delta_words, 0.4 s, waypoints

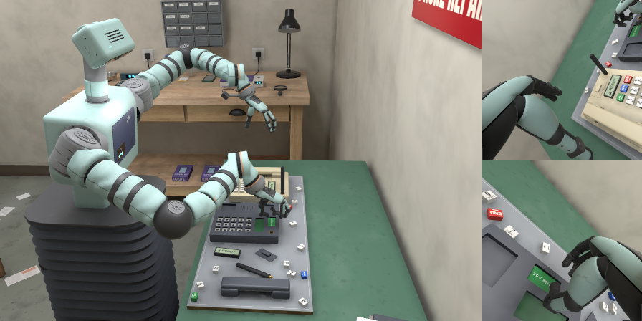R 75 700 1059, 0 100 1, 98 0 -20, 17, tips 14 19 91, 14 60 91, 5 36 62. L 47 540 1396, 0 100 0, -86 0 50, 81, tips 13 10 103, 18 -89 104, 3 -90 105. Base. Camera 756, -1 43 90, 100 3 0

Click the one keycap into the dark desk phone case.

R right 36 up 5 near 60 cw 19 close 12t501506498i501494499m500500500 L right 0 B500500500
